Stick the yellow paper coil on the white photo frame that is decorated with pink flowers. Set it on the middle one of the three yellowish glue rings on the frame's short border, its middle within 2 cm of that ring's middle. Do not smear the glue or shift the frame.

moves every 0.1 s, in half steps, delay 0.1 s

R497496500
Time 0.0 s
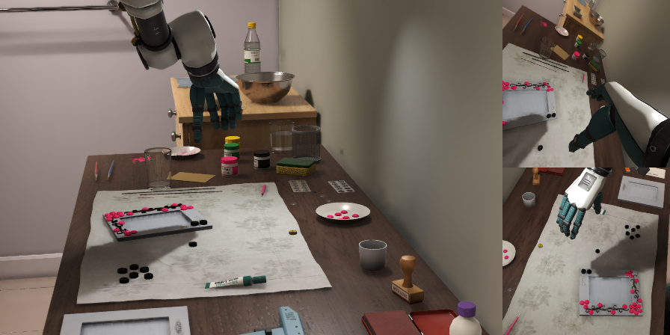C515 R478589646500600500531500595096t515488623i521606624m504606625r487607622l472604602e449500556

Rm500498500
Ri498500500m500481499r500489501l500498501
Ri496500500m500456485r500458494l502476507
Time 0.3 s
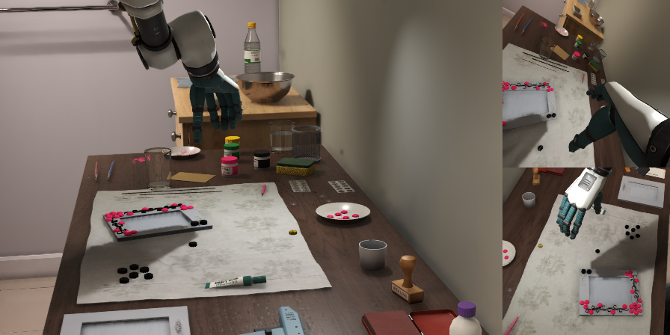C515 R477589646500600500531500595096t515488623i521606624m504604625r487606622l472604602e449500556

Ri495500500m502446462r502437467l506446496
Rm502461457r503451448l507440468
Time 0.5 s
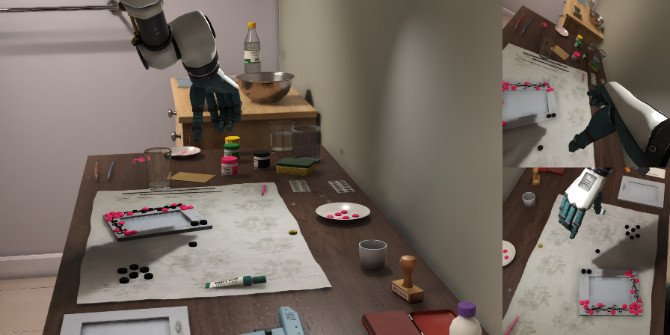C515 R477589646500600500531500595085t515488623i518605624m504571616r487575619l473588608e449500556

Ri498500500m502484470l505463455
Rl501490466
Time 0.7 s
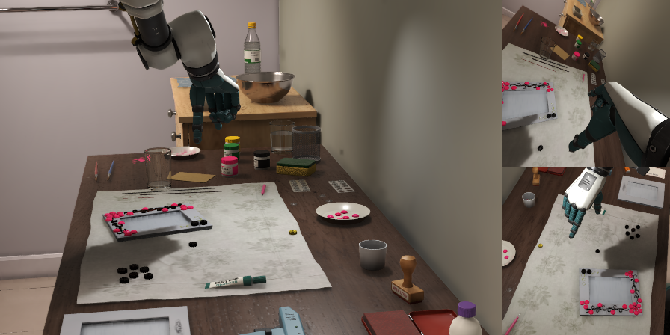C515 R477589646500600500531500595072t515488623i516604624m506545584r490540580l478540585e449500556

Rm500499494
Rt500501500i500499500m500500496r500501495l500501494
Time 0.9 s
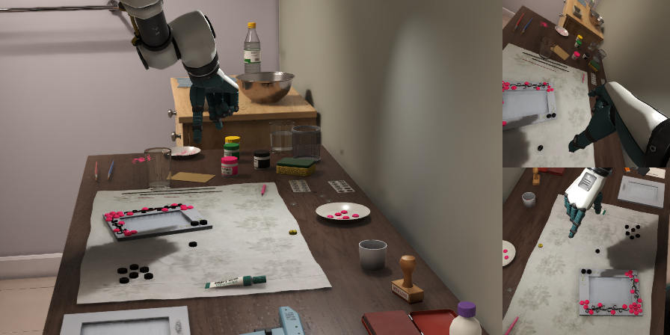C515 R477589646500600500531500595072t515488623i515605624m506544578r490539571l479538564e449500556

R504498498500502500500t500512501i500489501m500500497
R511504499500506500500t500515501i500487501
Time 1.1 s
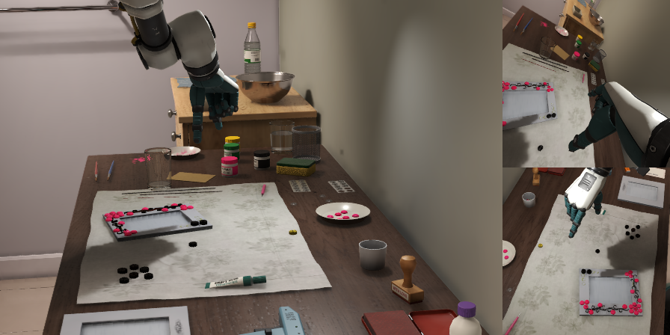C515 R478589646500600500531500595070t515489623i515604624m506544575r490540568l478538561e449500556

R521510499500510500500t500513498i500485494
R528514496500516500500t500511492i500486486
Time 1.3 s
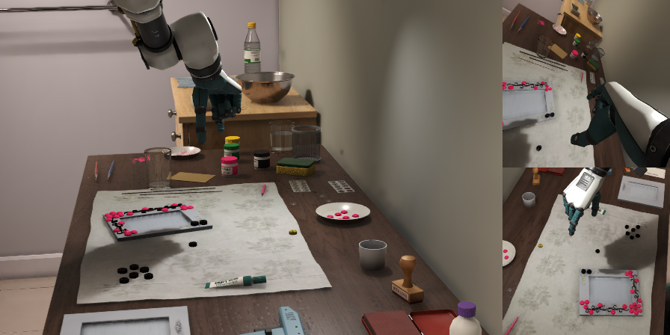C515 R479590645500600500534500594053t515501624i515593625m506544574r490540566l479539560e448502555

R536518495498522499500t501512484i501487484
R540520498498528499500t501510485i501490489
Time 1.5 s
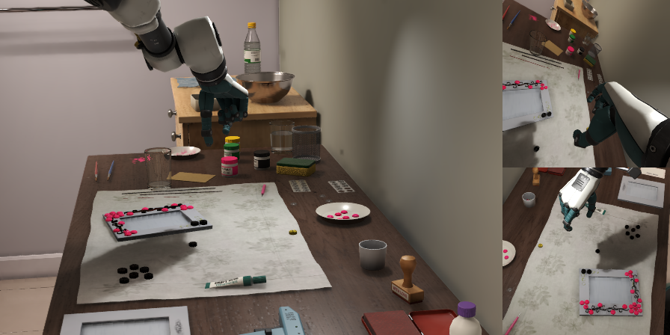C515 R483592645500600500540500592039t516508619i516581615m506544574r490540566l479539560e446508555

R540522498500532500500t500511490i501490496
R541522496501534498500t500511496i500494499
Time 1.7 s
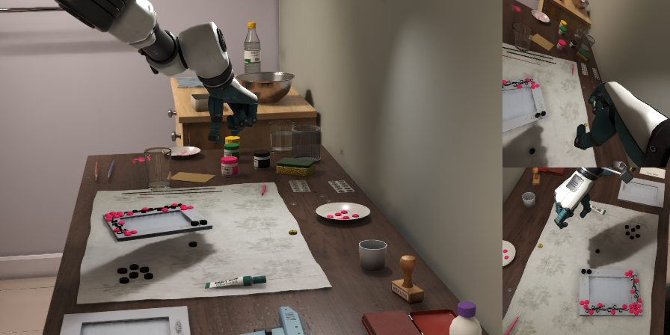C515 R488595644499600500550500587029t517515608i516575608m506544574r490540566l479539560e442516556

R541522496501534498500t500506498i501493498m500500499r500500499l500501499
R541522496498534499500t500502500i500497500m501500500r499500500l500501500
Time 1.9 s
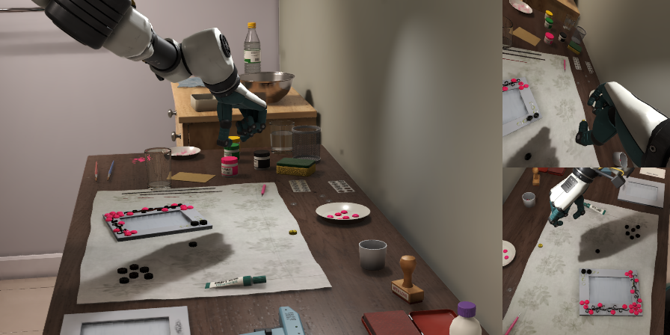C515 R492597644500600500560500580020t516522606i517571608m506544574r490540566l479539560e439522557

R541522496498530499500m500500501r499500500
R541522496500528497500t501500501m500500501r500500501
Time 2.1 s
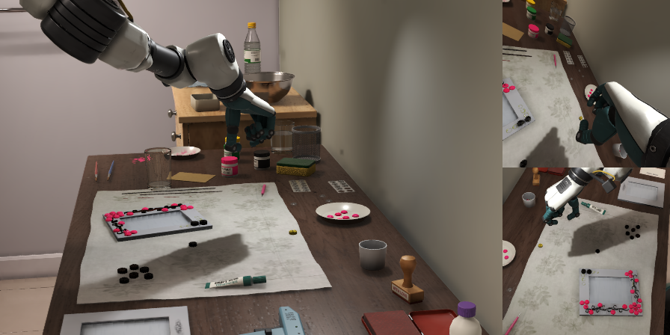C515 R497600643499600500569500572018t516523606i517568607m507544574r490540566l478539559e437528560

R538520496501522498500t501504499i501495498m500500499r501500499l501500499
R532518497500516500500t501512496i502488495m500500497r500500497l501500498
